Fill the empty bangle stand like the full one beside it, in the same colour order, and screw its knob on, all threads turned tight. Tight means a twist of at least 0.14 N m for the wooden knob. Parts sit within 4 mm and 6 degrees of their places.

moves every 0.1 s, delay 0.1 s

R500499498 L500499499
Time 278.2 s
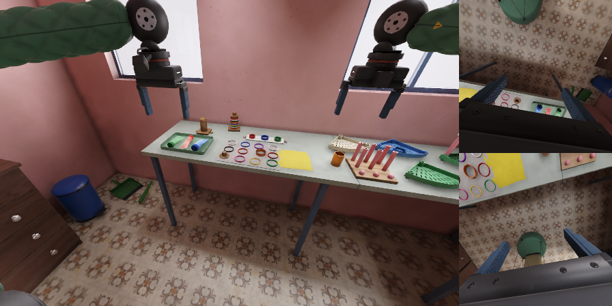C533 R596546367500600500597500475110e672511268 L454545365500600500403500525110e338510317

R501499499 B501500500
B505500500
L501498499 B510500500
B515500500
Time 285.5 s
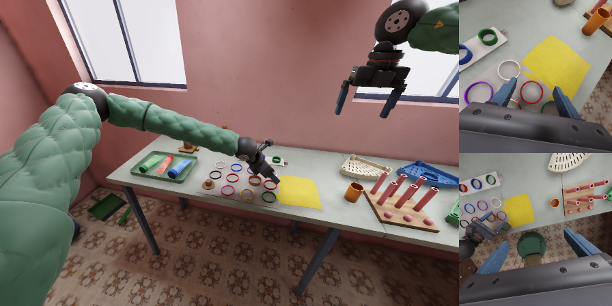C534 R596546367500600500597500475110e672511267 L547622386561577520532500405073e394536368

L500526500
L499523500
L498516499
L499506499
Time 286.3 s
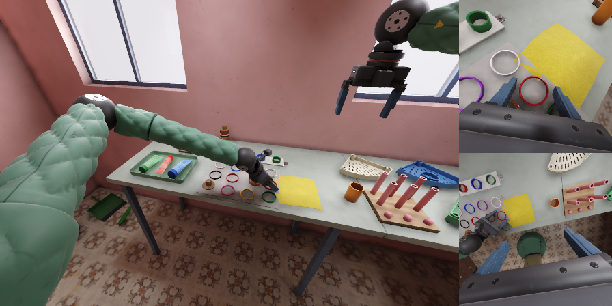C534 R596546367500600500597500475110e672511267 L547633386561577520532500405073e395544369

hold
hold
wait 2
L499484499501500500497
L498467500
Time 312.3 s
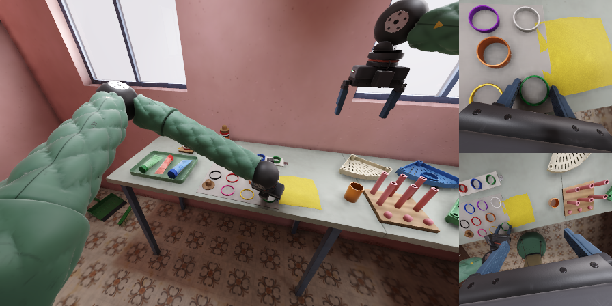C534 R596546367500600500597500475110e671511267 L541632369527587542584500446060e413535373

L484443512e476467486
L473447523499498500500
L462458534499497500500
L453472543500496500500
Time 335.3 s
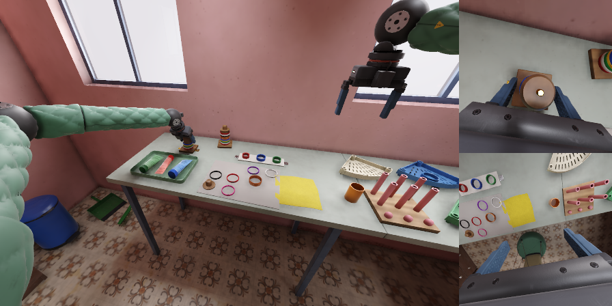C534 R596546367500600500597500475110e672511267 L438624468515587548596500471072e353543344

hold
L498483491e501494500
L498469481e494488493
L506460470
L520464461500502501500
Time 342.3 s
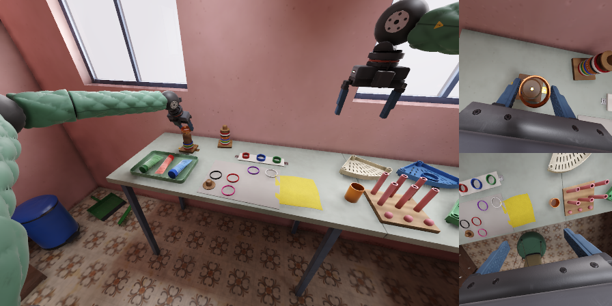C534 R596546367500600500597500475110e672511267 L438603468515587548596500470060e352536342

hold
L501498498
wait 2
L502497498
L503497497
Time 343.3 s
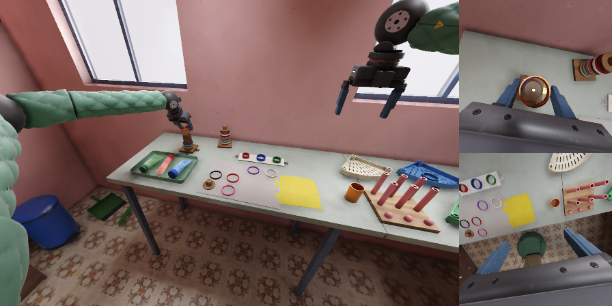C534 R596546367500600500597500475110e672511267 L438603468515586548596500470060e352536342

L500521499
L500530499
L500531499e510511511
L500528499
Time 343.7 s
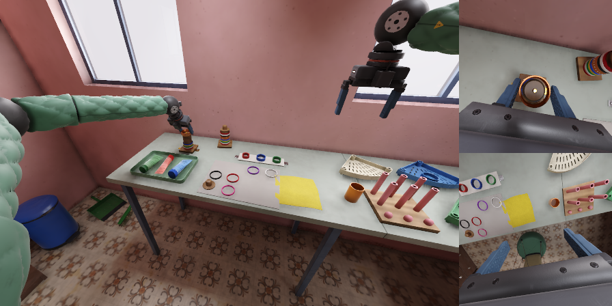C534 R596546367500600500597500475110e672511267 L438610468515587548596500470060e352539343

L501522498
L501514498
L501506498500500500513
hold
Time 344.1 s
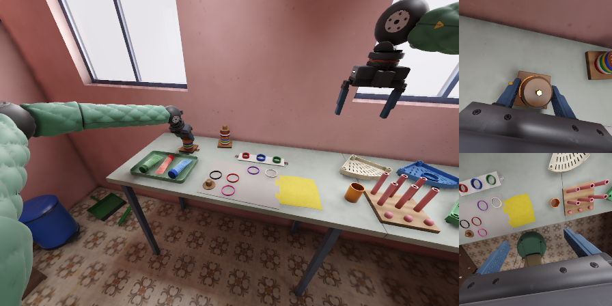C534 R596546367500600500597500475110e672511267 L438621468515586548596500470060e353542344

hold
hold
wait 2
L498483491
L499469480
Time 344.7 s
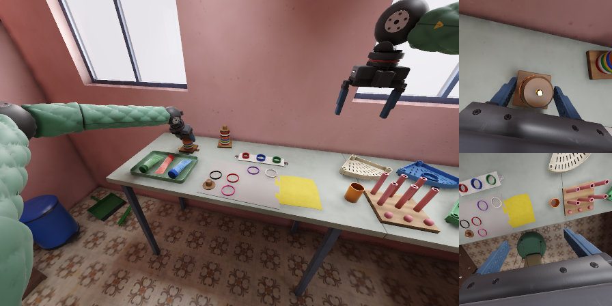C534 R596546367500600500597500475110e672511267 L438621468515587548596500470073e353543344

L509465464e490488489
L524473452500501500500e493488491
L537487445e499491497
L546499443499502501500
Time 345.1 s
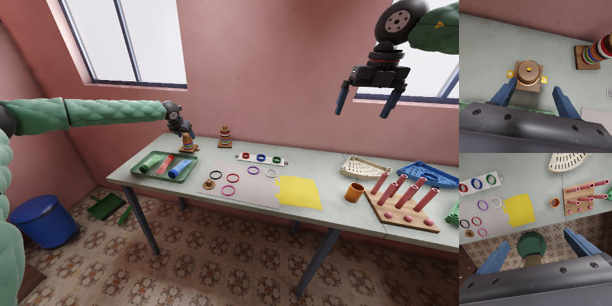C534 R596546367500600500597500475110e673511267 L441610456515586548595500470073e347538338

L550504443
L551505442499502500500
L549505443500502500500e514497513
L548507443500503500500e518497516
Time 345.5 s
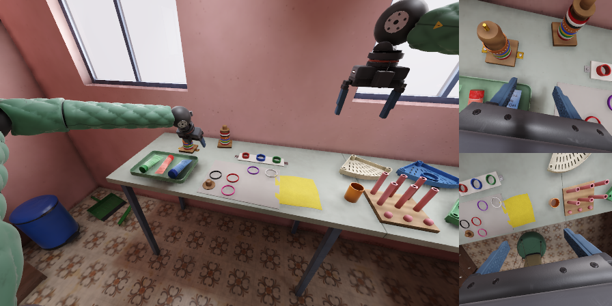C534 R596546367500600500597500475110e672511268 L460611433516587547595500468073e347537338

L545511447e520497518
L541516452499502500500e522502520
L530520466e521505519
L519523477e517508516
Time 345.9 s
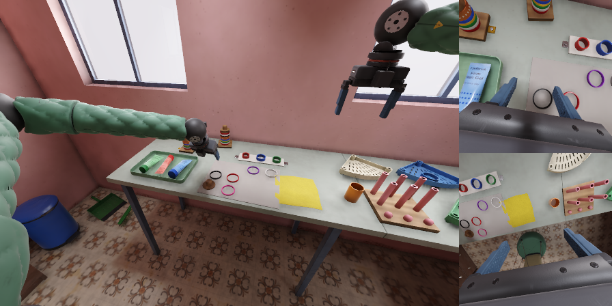C533 R596546367500600500597500475110e672511268 L478616412517587547594501465073e354536344

L508515489
hold
L500498499
hold
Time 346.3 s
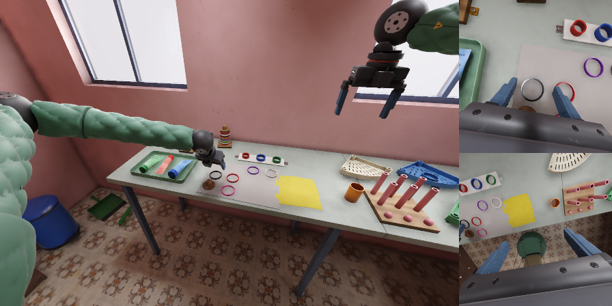C534 R596546367500600500597500475110e672511267 L483623405517587547594500465073e357538347

hold
hold
L499499500
hold
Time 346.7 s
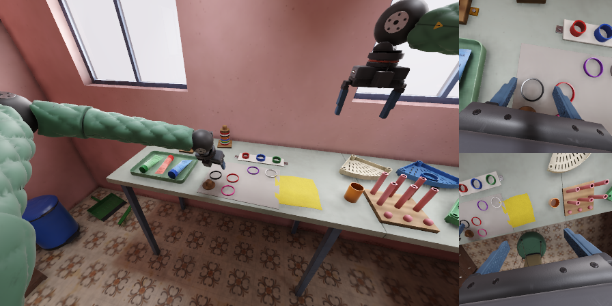C534 R596546367500600500597500475110e672511268 L483623406517587546594500465073e357538347

hold
hold
L500510498
L500520498
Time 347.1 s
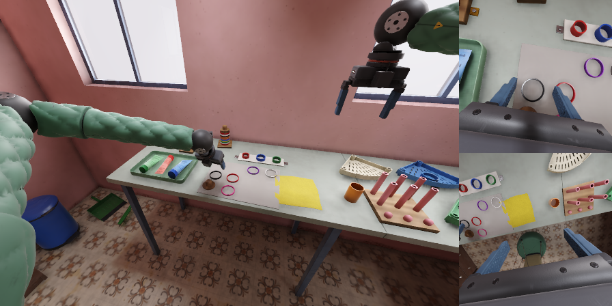C534 R596546367500600500597500475110e672511268 L483623406517587547594500465073e357538347

L500525499
L500522499
L500515499
L499507498
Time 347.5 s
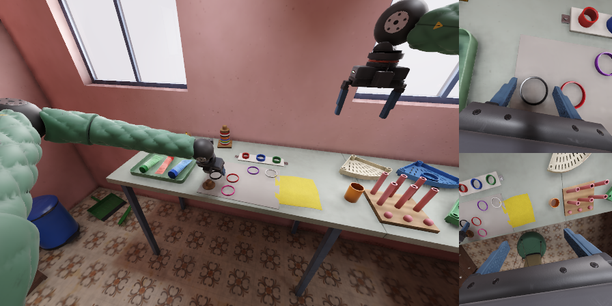C534 R596546367500600500597500475110e672511268 L483633405517587546594500465073e358542348

L499500499
hold
L500498499500500500484
hold
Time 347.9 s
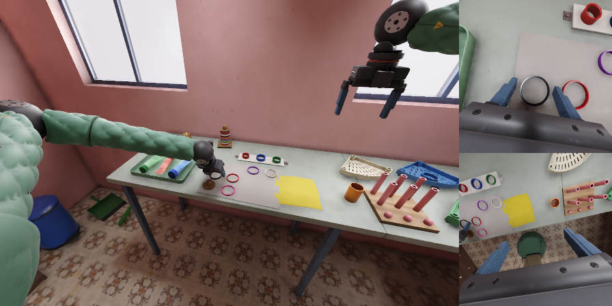C533 R596546367500600500597500475110e672511268 L483634405517587547594500465073e358543349

hold
L500499499
hold
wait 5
L500484499500500500497
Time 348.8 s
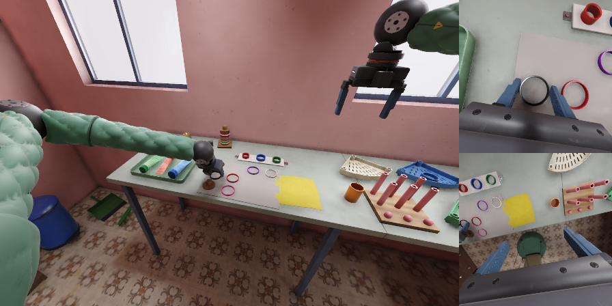C534 R596546367500600500597500475110e672511268 L483634405517587546594500465060e358543349

L499467500e499485497
L496450505e495480493
L491444512e492479490
L482447524501499500500e491483489
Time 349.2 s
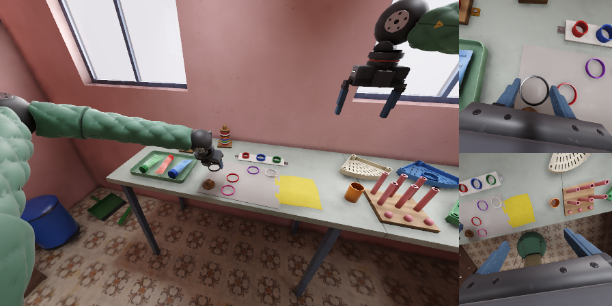C534 R596546367500600500597500475110e672511267 L482620407517587547594500465060e356538346

L473456536e491487489
L465470547500498500500e491495491
L462482552e494501495
L459491555500498500500e496505498
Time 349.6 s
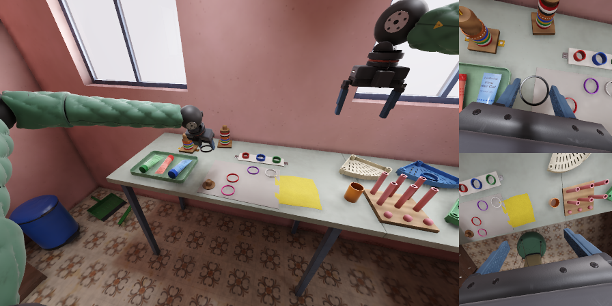C533 R596546367500600500597500475110e672511268 L470604423517587547594500467060e351532340

L460495554e502505503
L459497555501498500500e504505505
L460498554e507506508
L460498553501498500500e510506511
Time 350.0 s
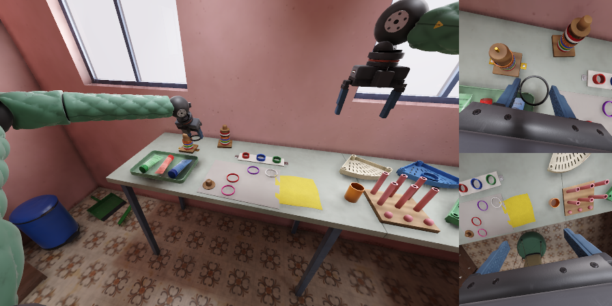C534 R596546367500600500597500475110e672511268 L454603446516587547595500469060e349534338

L462498550e513507514
L470497541501498500500e513505513
L479498529e513505513
L490498514e511504511
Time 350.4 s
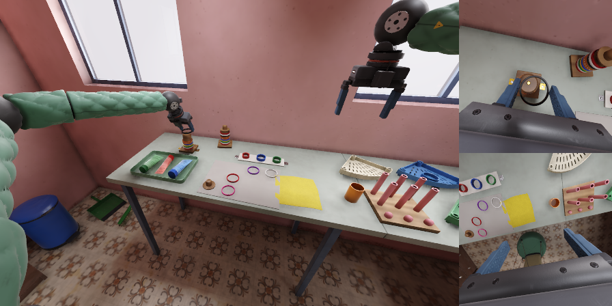C534 R596546367500600500597500475110e672511267 L439603465515587548596499471060e351536341

Le508503508
hold
hold
hold
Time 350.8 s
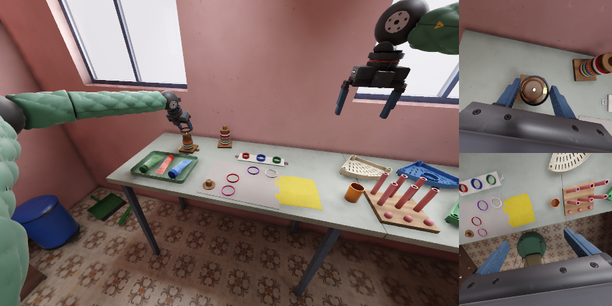C534 R596546367500600500597500475110e672511267 L438603468515586548596500471060e352537342

hold
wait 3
L501511499
L502525499
L501532499e510511511
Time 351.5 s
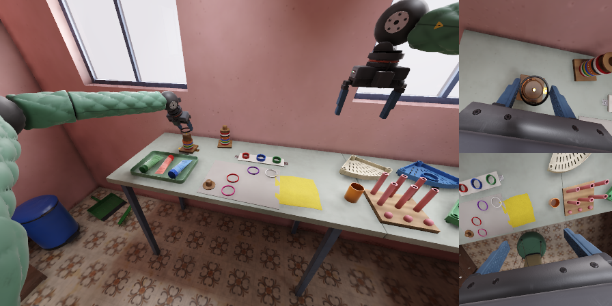C534 R596546367500600500597500475110e672511267 L438605468515586548596500471060e352537342

L501528499
L501517499
L501507498500500500513
hold
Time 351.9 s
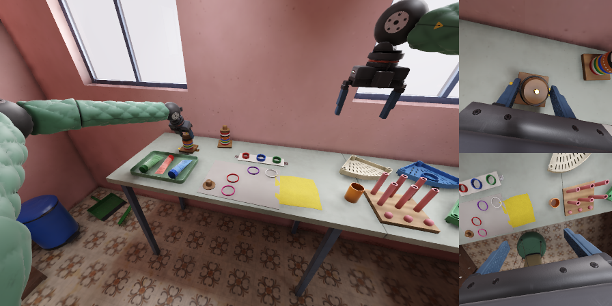C534 R596546367500600500597500475110e672511267 L438617468515587548596500471060e353541343

hold
hold
hold
hold
L499485491
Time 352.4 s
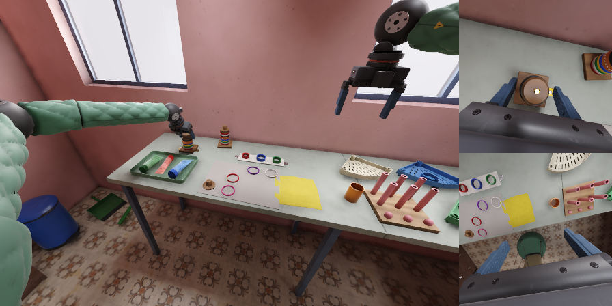C534 R596546367500600500597500475110e672511267 L438617468515586548596500471073e353541343

L502473482
L519471472500502500500e500490498
L540480467500503501500e509490506
L557489466500503501500e519491515
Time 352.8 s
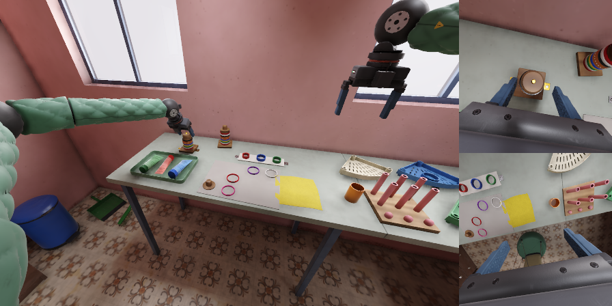C534 R596546367500600500597500475110e673511267 L440610462515586548595500470073e350538340

L562498469500503500500e525493520
L565503469499504500500e529495523
L563503470499504500500e532495524
L565503469500504500500e535494525
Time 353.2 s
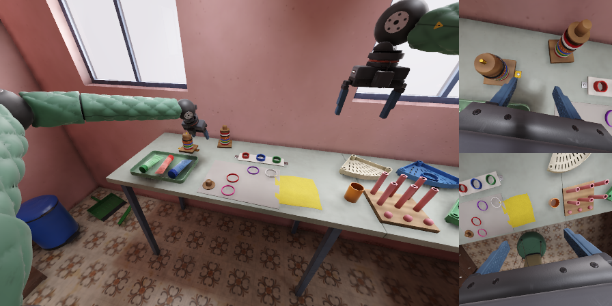C534 R596546367500600500597500475110e672511268 L464608449517586547594500466073e356534345

L564502469500504500500e537495525
L565502468500504500500e541495526
L564502469500504500500e543498526
L564503470500504500500e547498526
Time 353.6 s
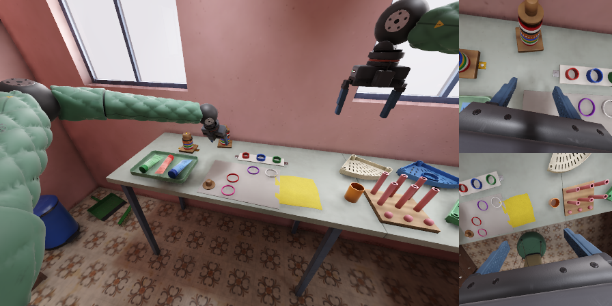C534 R596546367500600500597500475110e672511267 L490609437519587546592500461073e370531354

L564504469500504500500e549499525
L562503470500504499500e550499523
L563503470500504499500e551501522
L562503470500504500500e554502521
